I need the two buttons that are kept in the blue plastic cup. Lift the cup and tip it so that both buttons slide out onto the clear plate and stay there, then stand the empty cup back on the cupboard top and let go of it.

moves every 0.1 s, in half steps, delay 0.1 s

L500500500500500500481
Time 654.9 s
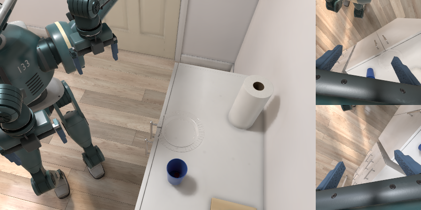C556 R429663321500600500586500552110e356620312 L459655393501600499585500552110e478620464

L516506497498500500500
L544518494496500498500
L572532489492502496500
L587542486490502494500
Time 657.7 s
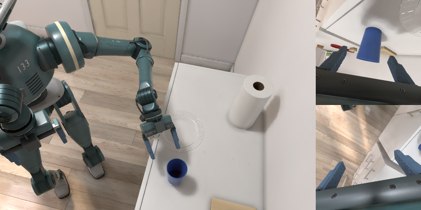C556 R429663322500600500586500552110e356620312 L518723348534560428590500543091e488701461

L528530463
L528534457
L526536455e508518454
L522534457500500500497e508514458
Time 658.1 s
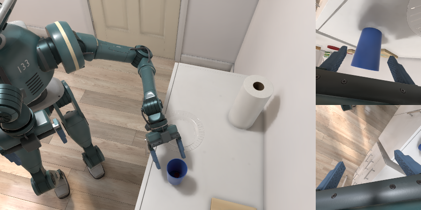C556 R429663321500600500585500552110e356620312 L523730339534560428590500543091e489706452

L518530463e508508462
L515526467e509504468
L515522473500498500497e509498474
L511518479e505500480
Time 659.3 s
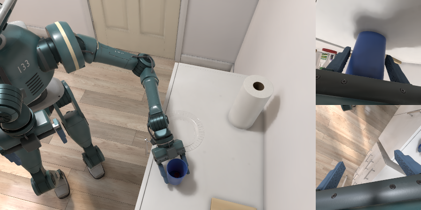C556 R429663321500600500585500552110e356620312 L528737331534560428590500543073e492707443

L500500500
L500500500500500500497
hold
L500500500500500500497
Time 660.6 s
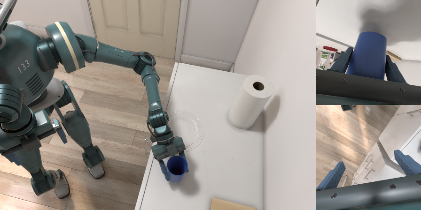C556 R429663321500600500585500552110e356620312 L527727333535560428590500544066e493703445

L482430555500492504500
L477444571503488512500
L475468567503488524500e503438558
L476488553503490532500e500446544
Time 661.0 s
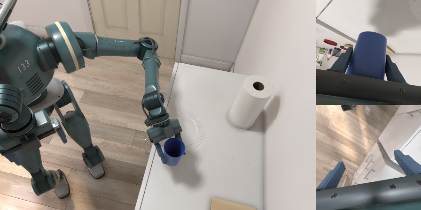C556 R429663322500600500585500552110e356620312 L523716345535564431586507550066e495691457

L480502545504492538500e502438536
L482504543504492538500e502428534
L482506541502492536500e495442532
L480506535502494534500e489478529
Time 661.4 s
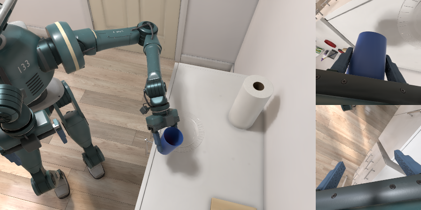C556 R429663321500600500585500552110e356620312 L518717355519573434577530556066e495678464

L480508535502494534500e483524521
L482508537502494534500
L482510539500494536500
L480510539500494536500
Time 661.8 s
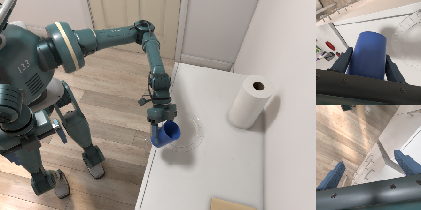C556 R429663321500600500585500552110e356620312 L514719361505575434567546559066e490686469

L480512539500494536500
L480512537500494538500
L482512537498494536500
L482512535498494534500
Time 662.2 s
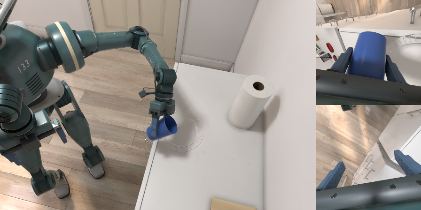C556 R430663321500600500585500552110e356620312 L510721369488574433549563561066e484696472

L482514537499494530500
L484514537499496524500
L487512531499498514500
L493506514
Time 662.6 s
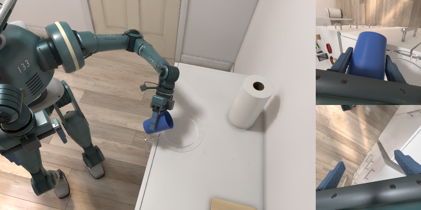C556 R429663321500600500586500552110e356620312 L506724377478570432535571561066e478702475

hold
hold
hold
hold
L502506500500500510500
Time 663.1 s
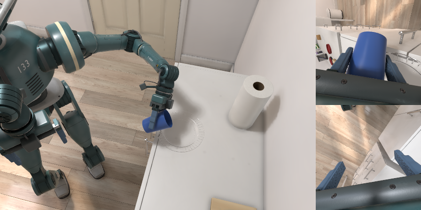C556 R429663321500600500585500552110e356620312 L506724377478570432535571561066e477702475

L502512502499502520500
L504516502497502528500
L506518504497500532500
L508514504498500536500
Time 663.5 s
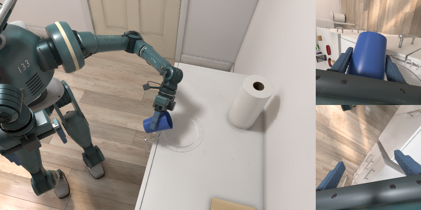C556 R430663321500600500585500552110e356620312 L506727377467564431524576560066e479703473

L510510506498500536500
L510504504498502534500
L510500504498502534500
L508498502497500530500
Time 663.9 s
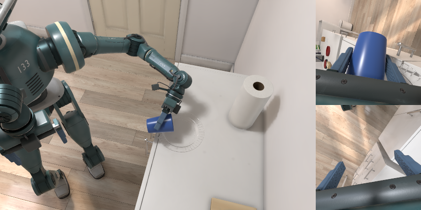C556 R429663321500600500585500552110e356620312 L508729378451552430504581558066e482704469

L508498500499500526500
L506498500499500522500
L508498500499500520500
L506500502499500518500
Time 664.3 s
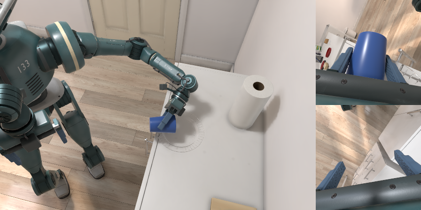C556 R429663321500600500585500552110e356620312 L510728379443541429489582557066e484705465

L506500502499500518500
L506500502499500518500
L508498500497500518500
L508498500499500518500
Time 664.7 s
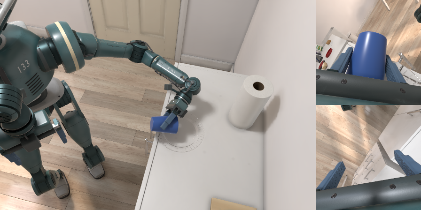C556 R429663321500600500586500552110e356620312 L511728379438532429478580556066e485706461

L508498500499500518500
L508494500499500518500
L508492502499500518500
L510492502499500518500
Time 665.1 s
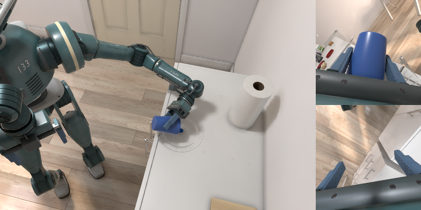C556 R429663321500600500585500552110e356620312 L513727379434522428466577555066e486708458

L508494500499500516500
L504496500
hold
L500498500500500500500
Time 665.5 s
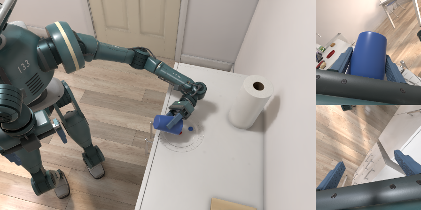C556 R430663321500600500585500552110e356620312 L514727379432516428460574554066e487708455

hold
L500496500
L502476496500502494500
L501454488501502484500
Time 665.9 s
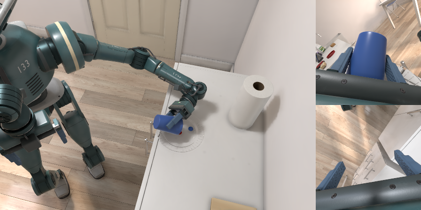C556 R430663321500600500585500552110e356620312 L514726379432516428460574554066e487708456

L503450482503502474500
L501460480503504468500e517464511
L505468480500504464500
L505470478500504462500
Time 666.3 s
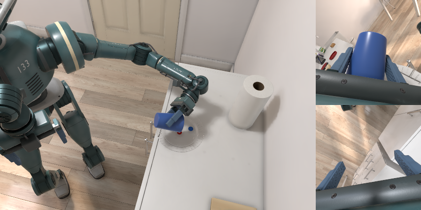C556 R429663321500600500586500552110e356620312 L515716375435531430477579556066e490701458

L507474474500504462500
L507476472502506462500
L507480470500504462500
L509480468500504462500
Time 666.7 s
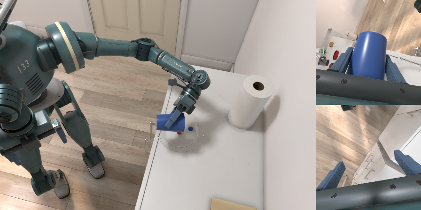C556 R430663321500600500585500552110e356620312 L516711369443548433502582558066e493695457

L508484466500504462500
L510484464500504462500
L508488462498504462500
L510492462498504462500
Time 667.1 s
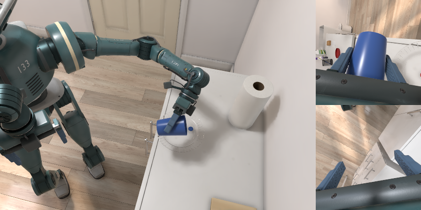C556 R429663321500600500585500552110e356620312 L518708362457563435526578558066e496692453

L510496460498504462500
L510498460498504462500
L510500460496506462500
L512502459496506462500
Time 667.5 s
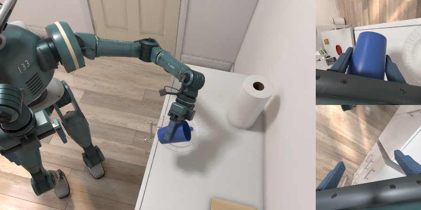C556 R429663321500600500585500552110e356620312 L520707354473572436548567556066e498692448

L510506458496504464500
L510510458496504462500
L510514460496504462500
L510518464496504462500
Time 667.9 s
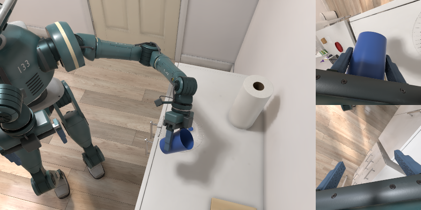C556 R429663321500600500585500552110e356620312 L523709345491576435567553552066e498693444

L510522465494504462500
L511526467494504462500
L511528469494504462500
L509530472494504462500
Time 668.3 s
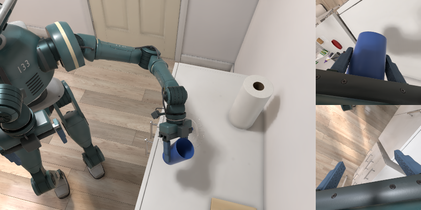C556 R429663321500600500585500552110e356620312 L525713338510574433581534549066e498696442

L507532476494504464500
L507536480494504464500
L507544482494504464500
L505554484494504466500
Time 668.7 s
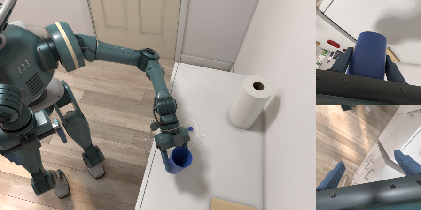C556 R429663321500600500585500552110e356620312 L527722332528565430589509545066e496700443

L503562488495504476500
L502564494497502488500
L502554498
L502540500
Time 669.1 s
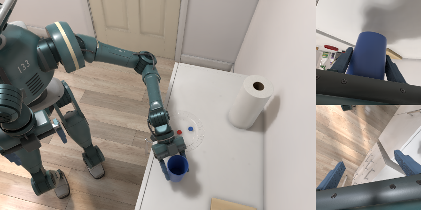C556 R430663321500600500585500552110e356620312 L528733331534561428590500543066e493705443

L502520500
hold
hold
L498500500500500500518
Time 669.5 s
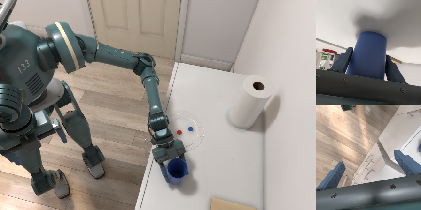C556 R429663321500600500586500552110e356620312 L528737331534561428590500543066e492706443

hold
L500500500
hold
L500498502500500500517
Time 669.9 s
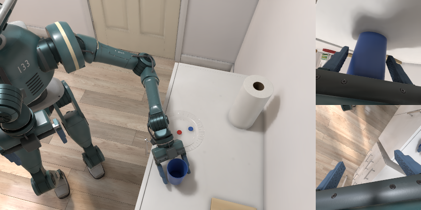C556 R429663321500600500586500552110e356620312 L528737331534561428590500543084e492706443

L493488514
L485476531e501484532
L482464545
L478456553
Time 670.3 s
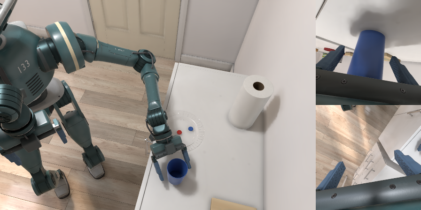C556 R429663321500600500586500552110e356620312 L525732336534560428590500543101e493703449

L475446557
L473438559
L476436549
L484440537500500502500e508396538
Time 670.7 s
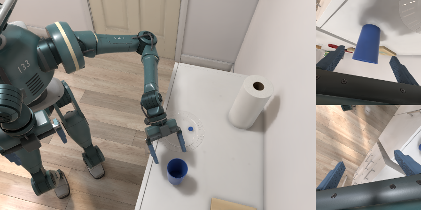C556 R429663322500600500586500552110e356620312 L520720347534560428590500543101e495685462

L491448524e505408520
L495456512e502440510
L496474504
L500490502
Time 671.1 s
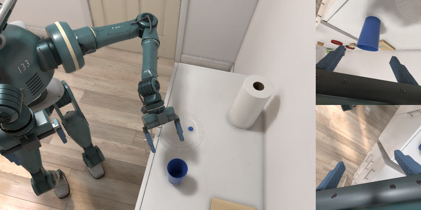C556 R429663321500600500586500552110e356620312 L518711351534560428590500543101e495673465

hold
L500500500
hold
hold
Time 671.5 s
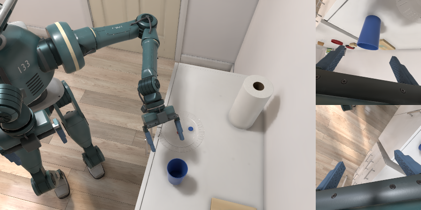C556 R429663321500600500585500552110e356620313 L518710351534560428590500543101e495674465

hold
hold
hold
hold
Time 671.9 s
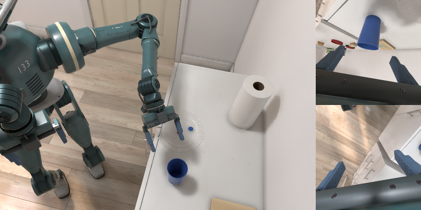C556 R429663321500600500585500552110e356620313 L518710351534560428590500543101e495674465

hold
hold
hold
